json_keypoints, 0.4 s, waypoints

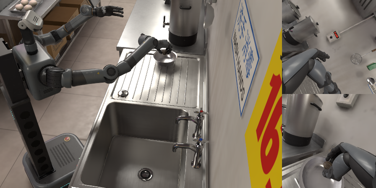R 858 -200 996, 39 15 -91, 88 -34 32, 29, tips 16 21 124, 25 66 125, 6 68 124, -14 60 121. L 597 11 1270, -7 -98 17, -99 9 9, 96, tips 17 13 122, 29 -106 124, 6 -107 125, -18 -107 121. Camera -260 -1500 2089, 43 62 -66, 82 -58 0
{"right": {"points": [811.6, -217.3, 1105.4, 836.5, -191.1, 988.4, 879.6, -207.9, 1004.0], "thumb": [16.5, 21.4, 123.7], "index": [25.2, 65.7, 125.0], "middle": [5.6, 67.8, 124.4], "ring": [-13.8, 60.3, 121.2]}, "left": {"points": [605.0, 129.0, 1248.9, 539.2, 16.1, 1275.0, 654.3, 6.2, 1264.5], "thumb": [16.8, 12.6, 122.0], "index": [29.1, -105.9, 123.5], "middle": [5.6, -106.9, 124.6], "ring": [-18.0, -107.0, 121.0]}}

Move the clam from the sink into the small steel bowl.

{"right": {"points": [817.0, -217.1, 1087.8, 848.6, -193.1, 973.3, 878.9, -205.0, 984.3], "thumb": [16.8, 28.5, 122.9], "index": [25.2, 60.6, 123.8], "middle": [5.6, 64.7, 124.0], "ring": [-13.8, 60.3, 121.3]}, "left": {"points": [604.9, 129.0, 1249.0, 539.1, 16.1, 1275.1, 654.2, 6.2, 1264.6]}}
